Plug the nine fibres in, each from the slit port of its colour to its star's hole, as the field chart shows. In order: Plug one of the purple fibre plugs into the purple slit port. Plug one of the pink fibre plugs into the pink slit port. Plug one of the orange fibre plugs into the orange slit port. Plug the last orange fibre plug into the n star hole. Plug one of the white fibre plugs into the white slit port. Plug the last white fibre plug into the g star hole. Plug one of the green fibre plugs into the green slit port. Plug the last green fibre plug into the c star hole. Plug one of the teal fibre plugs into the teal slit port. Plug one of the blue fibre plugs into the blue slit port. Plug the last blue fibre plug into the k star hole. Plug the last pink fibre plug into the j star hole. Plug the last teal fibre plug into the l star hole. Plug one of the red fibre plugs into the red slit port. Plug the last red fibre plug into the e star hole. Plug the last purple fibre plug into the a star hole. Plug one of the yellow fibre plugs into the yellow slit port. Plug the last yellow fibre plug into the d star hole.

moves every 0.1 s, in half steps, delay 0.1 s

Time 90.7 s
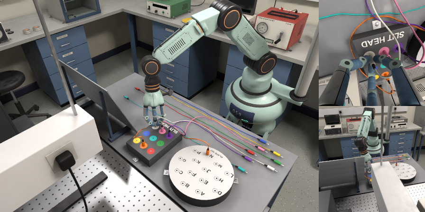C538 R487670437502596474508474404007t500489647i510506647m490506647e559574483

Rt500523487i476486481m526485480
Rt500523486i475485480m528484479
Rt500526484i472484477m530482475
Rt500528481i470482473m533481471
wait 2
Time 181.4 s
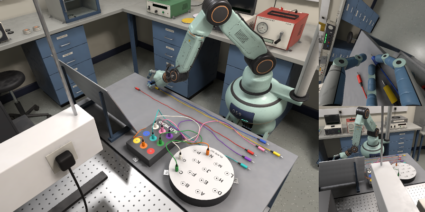C538 R478683540438550560535587465022t500478647i515509646m485509647e554574498

R493502493
R496506495
R499508498
R500510500
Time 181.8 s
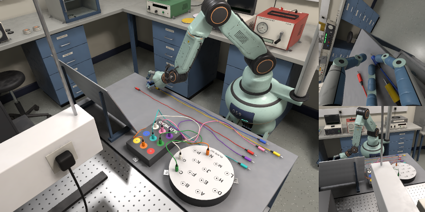C538 R477684539438550560535587465022t500478647i515509646m485508647e554575497

R500510500
R500510500i500502501m501502500
Ri500505502m501505501
Ri499508503m501509502
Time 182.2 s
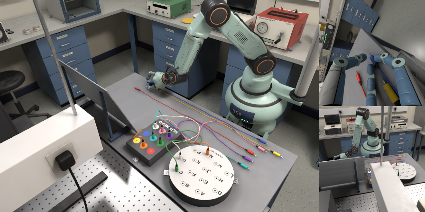C538 R477684538438550560535587465020t500478647i515505646m485505646e553575497

Ri499511503m501512502
Ri489503500m511503500
Ri482496491m518496491
Ri484496491m516495491
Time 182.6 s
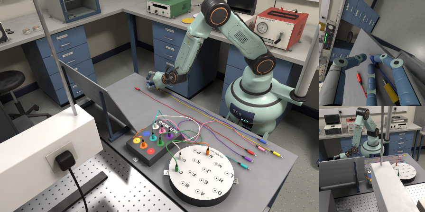C538 R477684539438550560535587465015t500478647i511505647m489505647e553575497

Ri488499493m512499493
Ri489502495m511502495
Ri489503496m511504496
hold
hold
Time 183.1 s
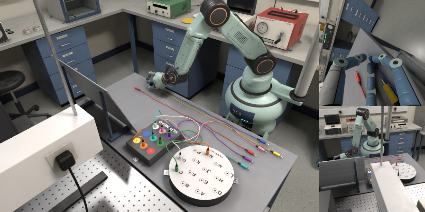C538 R477685539438550560535587465014t500478647i511503645m489503645e553575497

hold
hold
Ri484494490m516494490
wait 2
Ri484498492m515498492
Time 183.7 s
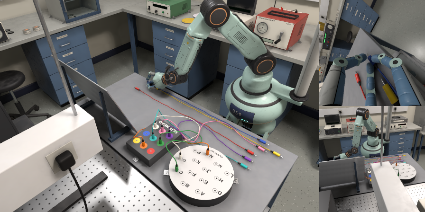C538 R477685539438550560536587465013t500478647i511500644m490500643e553576497

hold
hold
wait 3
R504482495
R509464489499500498500
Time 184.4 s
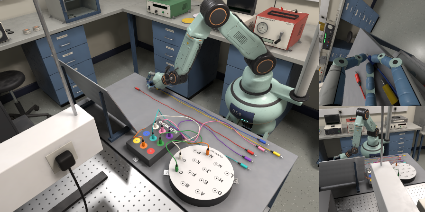C538 R477684538438550560535587465013t500478647i511500644m490500643e554575497

R514444478491504494500
R514430465481508491500
R509430441471510487500
R505436418463512483500
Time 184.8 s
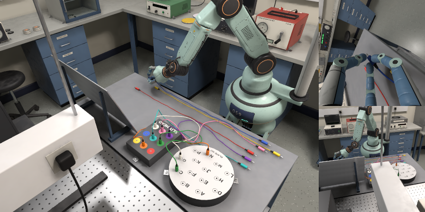C538 R480671530444561556539579452013t500478647i511500644m490500643e568563497

R499448402459514480500
R493460394456514480500
R492470393455514478500
R492472390451516476500
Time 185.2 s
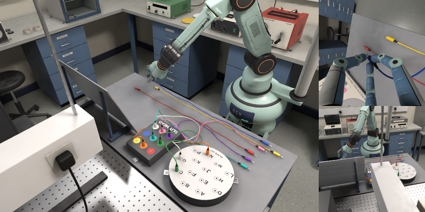C538 R480662508459583539542555427013t500478647i511500644m490500643e575559495

R491474385447516474500
R491474385447516474500
R490474387445516475500
R490476387445518475500
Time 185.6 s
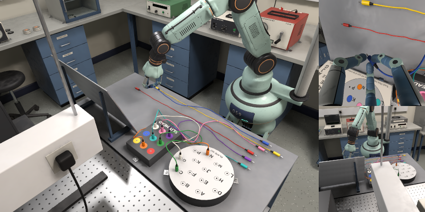C538 R479657483478597508538516409013t500478647i511500644m490501643e571562494

R491476388448516476500
R491476385447516474500
R493480384447518474500
R491486378445518475500
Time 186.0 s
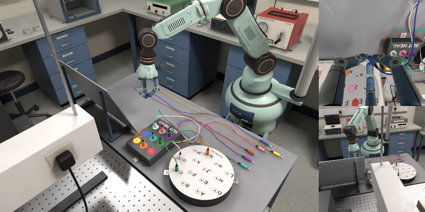C538 R478651458494596473525476406013t500478647i511500644m490501643e563568492

R492502380449516477500
R495528395456514480500
R498548415464512484500
R499558444475508489500
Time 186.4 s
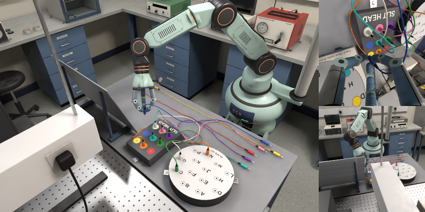C538 R477655434503583445510445417013t500478647i511500644m490501643e555576489

R502556469486504495500
R502546482
R502532489
R501516494
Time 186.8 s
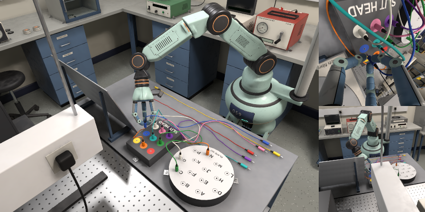C538 R477665429504580440508440420013t500478647i511500644m490501643e552580487

hold
hold
hold
hold
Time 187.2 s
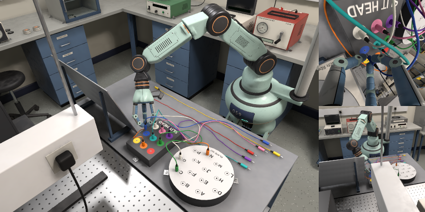C538 R477665429504580440508440420013t500478647i511500644m490501643e552580487

R502508503498500497500
R505516506495500494500
R501516504
R499508498
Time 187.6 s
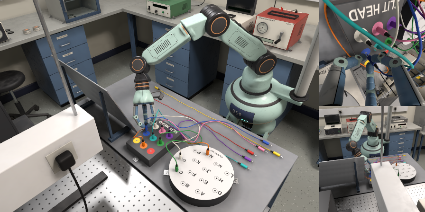C538 R478668430506579438506438422013t500478647i511500644m490501643e550582487

R499506496
R499506496
R498504497
R498504497
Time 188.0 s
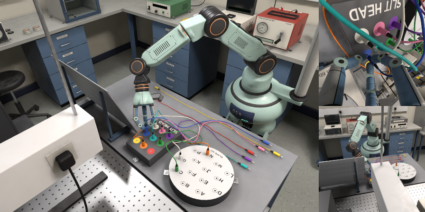C538 R478669429506579438506438422013t500478647i511500644m490501643e549582487

R499508498
R501510502
R501510502
R501512502
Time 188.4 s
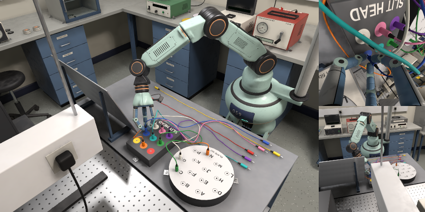C538 R478670429506578438506438422013t500478647i511501644m490501643e549583487

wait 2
Rt500498500
Rt500497500
Ri502503499m497503499
Rt500497500i507504499m493504499
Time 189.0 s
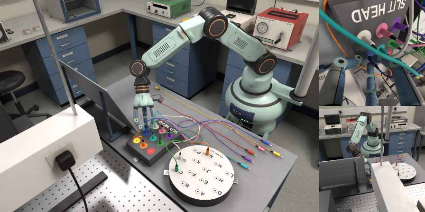C538 R478671429506578438506438422013t500478646i511501644m490501643e549583487

Ri507504499m493504499
Ri507504499m493504499
Rt500497502i508505500m492505500
Rt500497503i507504500
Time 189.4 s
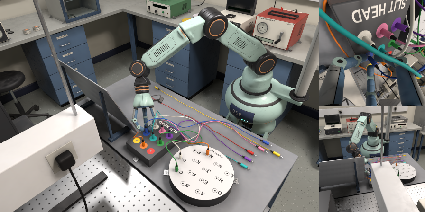C538 R478671429506578438506438422024t500478645i518505643m482506642e549583487

Rt500497504i504502501m496502501
Rt500496504
Rt500495503
Rt500493502
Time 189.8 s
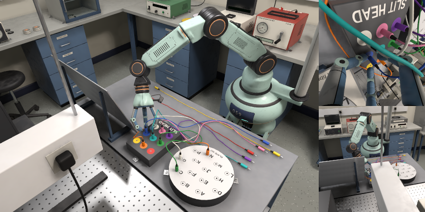C538 R478671429506579438506438422031t500479648i524508644m477509643e549583487

Rt500491500
Rt500490499
Rt500490498
Rt500490499
R500504500504500499500t500501502i498505503m500505504
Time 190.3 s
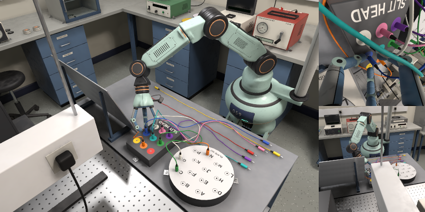C538 R478671429506578438506438422033t500476644i524508644m477509643e549583487

R500500497523500501500t500499503
R501498492542500504500i498503502m501503503
R502494486552498507500t500500502i497499501m503499501
R501492487550498508500t500501500i497499499m503498499
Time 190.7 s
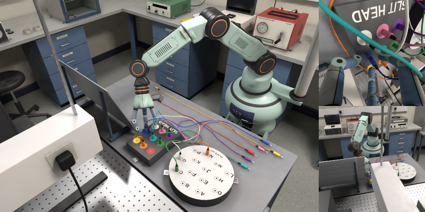C538 R478671428505590456507456411035t500475646i522512646m477513647e551583481

R499494491534500505500t500510496i489494495m511494495
Rt500501500i499500500m501500500
Rt500505499i495497498m506497498
Rt500507497i492495496m509495496
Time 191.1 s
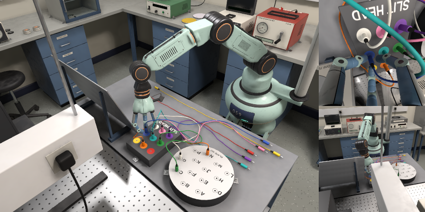C538 R478670427502597474508474404023t500480645i516509645m483510645e552584478

Rt500498501i503502502m498501502
R500500500m495503503
Rt500493503
hold
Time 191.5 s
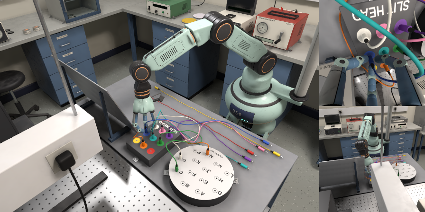C538 R478670427502597474508474404024t500479646i517510646m483510646e552584478

hold
Rt500502500i498499500m502499500
Rt500505500i496497500m504497500
hold
Rt500505500i495497500m505497500
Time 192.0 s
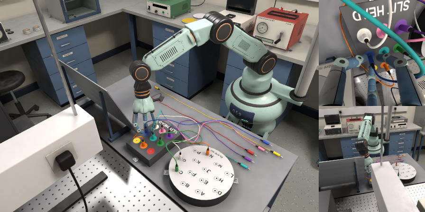C538 R478670427502597474508474404021t500482647i516509647m484509647e552584478

Rt500505500i495497500m505498500
Rt500505500i495497500m505498500
Rt500505500i495497500m505497500
Rt500505500i495497500m505497500
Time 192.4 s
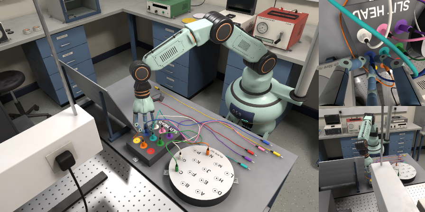C538 R478670427502597474508474404010t500487647i511506647m489507647e552584478

Rt500502499i496498498m503498498
Rt500514493i482490489m517490489
R500502500t500524485i471483477m529483477
Rt500529481i466481470m534480471
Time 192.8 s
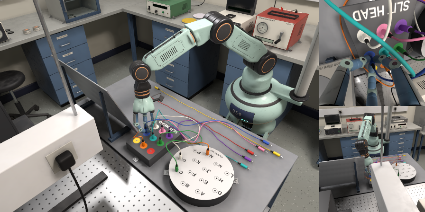C538 R478670428502597474508474404006t500488647i509505647m490506647e552584478

Ri467481471m533481471
hold
Rt500527482
hold
hold
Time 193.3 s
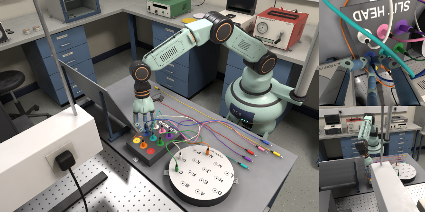C538 R478670428502597474508474404005t500489646i509505647m491506646e552584478

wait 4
R500504500
R500510500
R500516500
R499520498
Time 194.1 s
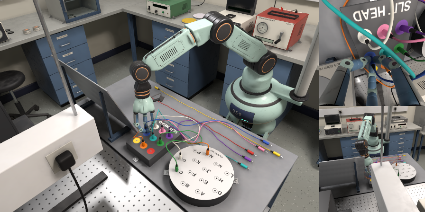C538 R478671428502597474509474404005t500490646i509506647m491506646e552585478

R499522498
R502524499
R502518499
R500518497
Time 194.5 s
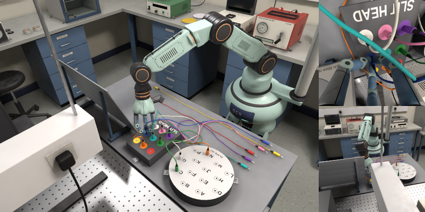C538 R478672428502596474508474404005t500490646i509506647m491506646e552585478

R500514497
R500510497
R500508497
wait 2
Rt500505495i489493492m511493492
Rt500491498i507504500m493504500
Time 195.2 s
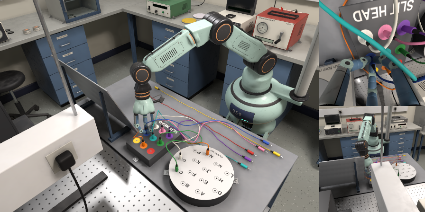C538 R478672428502597474508474404006t500489646i509506647m491506646e552585477

hold
Rt500491497i507505499m493505499
Rt500490500i505503500m495504500
Rt500493503i501500501m499500501
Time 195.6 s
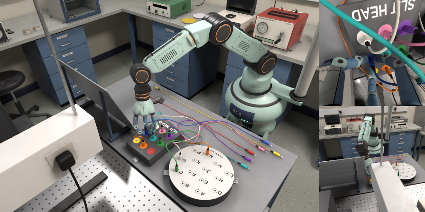C538 R478673427502597474508474404023t500479642i516510645m484510645e551585477

Rt500497504i499499501m501499501
Rt500502505m502498501
Rt500504504i498499500
Rt500504504m501499500
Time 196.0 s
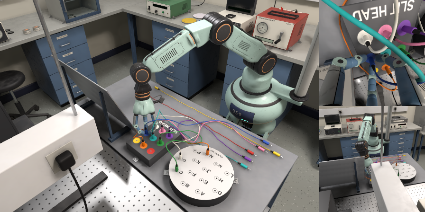C538 R478672428502597474508474404020t500481646i515509646m485509647e552585477

Rt500501503
Rt500495502
R499504498t500489500
R500484500t500491497
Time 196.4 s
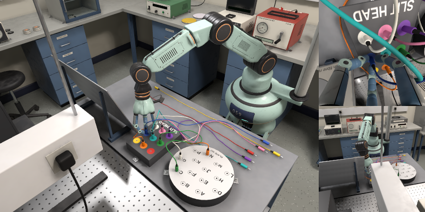C538 R478672428502597474509474404018t500483647i514509647m485509646e552585477

R502456503499502498500t500491497
R514428505501508494500
R530414508506516488500t500500501
R557430508512528479500t500502502i501500500
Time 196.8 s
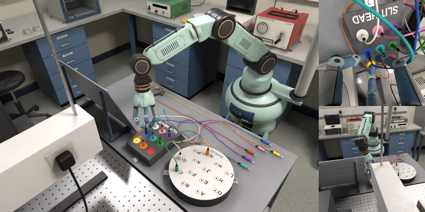C538 R481659429504597476501475403024t500474645i514509647m485509646e555580479

R584454506513538471500t500503502
R595478505515544467500
R594494506517544465500
R592504505517544465500
